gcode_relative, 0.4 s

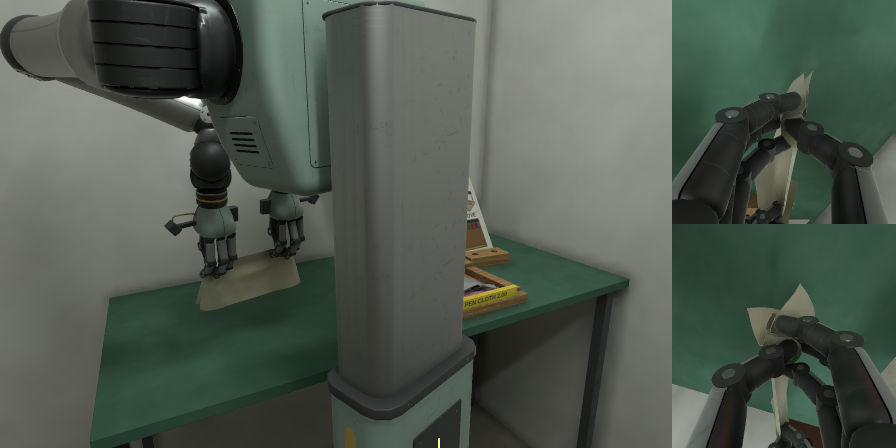R 329 -105 178, 15 0 -99, -99 0 -15, 0, tips 0 3 141, 23 2 144, 0 21 145, -23 -3 145. L 335 64 176, 16 0 -99, 99 -1 16, 0, tips 0 9 142, 23 5 143, 0 -9 146, -23 3 145. Base. Camera -456 436 490, 71 -65 -26, -68 -73 -3

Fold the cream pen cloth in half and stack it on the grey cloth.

T1 G91 G1 X0.0 Y0.0 Z0.0 A0.2 B0.0 C0.1 S0.0
T2 G91 G1 X0.0 Y0.0 Z0.0 A0.0 B0.0 C0.0 S0.0
